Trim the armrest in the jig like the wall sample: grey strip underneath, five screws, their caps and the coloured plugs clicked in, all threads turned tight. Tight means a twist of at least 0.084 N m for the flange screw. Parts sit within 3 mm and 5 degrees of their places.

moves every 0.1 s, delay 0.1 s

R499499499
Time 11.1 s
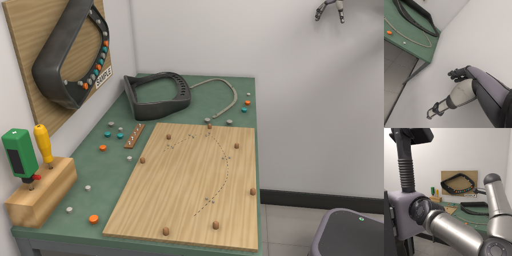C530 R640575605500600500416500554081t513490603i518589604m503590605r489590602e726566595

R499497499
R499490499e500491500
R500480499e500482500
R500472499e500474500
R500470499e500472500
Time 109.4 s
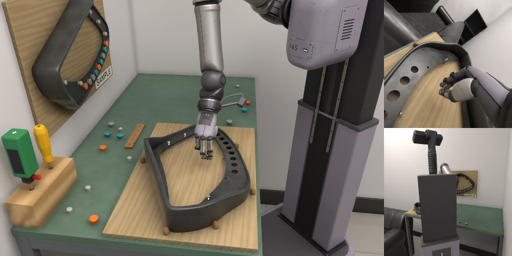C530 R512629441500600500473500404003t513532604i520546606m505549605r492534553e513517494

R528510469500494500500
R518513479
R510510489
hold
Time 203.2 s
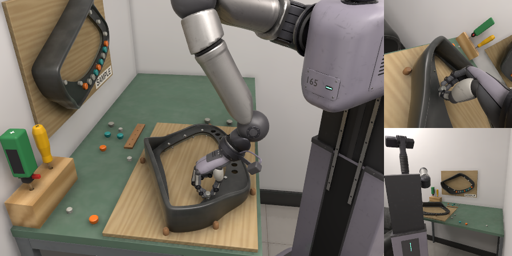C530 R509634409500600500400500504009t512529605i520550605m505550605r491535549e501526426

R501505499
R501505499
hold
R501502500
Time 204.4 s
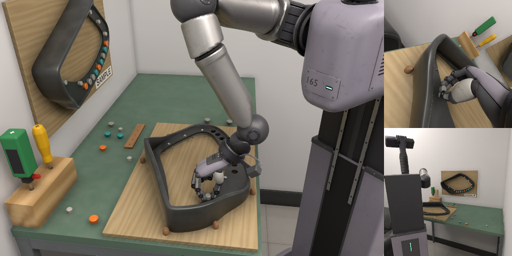C530 R509636409500600500400500503012t512527605i520551605m505551605r491535549e501528425

R501499500t501495500r500499503
Rt501497500r500499504
Rr500499505
hold
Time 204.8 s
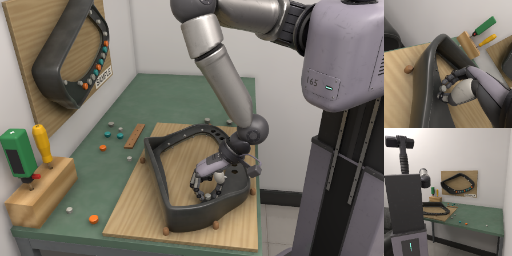C530 R509636409500600500400500503020t512523605i520556605m505556605r491534552e501528425

R500498500r500500502
R499493501
R496488504500499501500r500500501
R488484511500494501500
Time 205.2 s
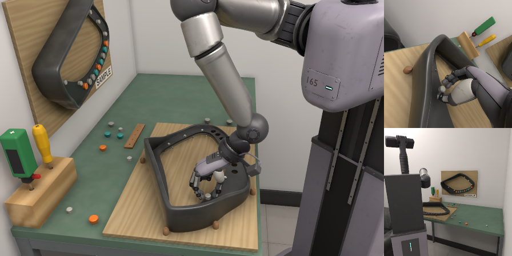C530 R508635409500600500400500503021t512523605i520556605m505556605r491534555e501527426

R480483518500488500500
R471483527500482500500
R465483533500479500500
R461482537500477500500
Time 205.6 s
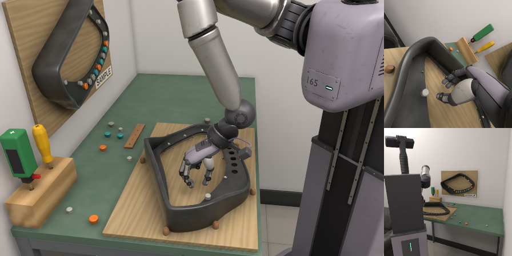C530 R501630416500600499401500489021t512523605i520556605m505556605r491534555e500519433

R459482538501476500500
R459482539501476500500
R458483539500476500500
R458486539500476500500
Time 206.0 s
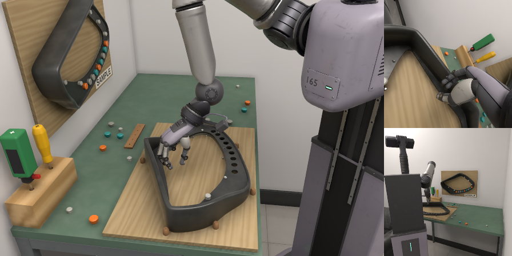C530 R487624428500600500407500463021t512523605i520556605m505556605r491534555e500509452

R459489539500475501500
R459493539501475501500
R460496538501476501500
R462499536501477500500
